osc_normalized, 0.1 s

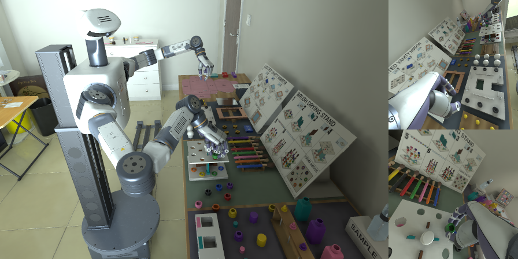R 506 -256 118, 0 0 -100, 94 -34 0, 19, tips 15 29 124, 24 62 125, 7 63 125, -10 42 58, -22 41 52. L 526 407 201, -15 -14 -98, -67 74 0, 8, tips 15 -30 125, 16 -63 125, 6 -44 75, -10 -40 66, -22 -39 59. Base. Camera 370 -1020 680, 6 86 -51, 100 -7 -1

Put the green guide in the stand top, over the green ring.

[0.000, -0.002, -0.013, 0.000, 0.000, 0.000, 0.91, 0.000, 0.000, 0.000, 0.000, 0.000, 0.000, 0.000, 0.000, 0.000, 0.000, 0.000, 0.000, 0.000, 0.000, 0.000, 0.000, 0.000, 0.000, 0.000, 0.000, 0.000, 0.82, 0.000, 0.000, 0.000, 0.000, 0.000, 0.000, 0.000, 0.000, 0.000, 0.000, 0.000, 0.000, 0.000, 0.000, 0.000, 0.000, 0.000, 0.000]
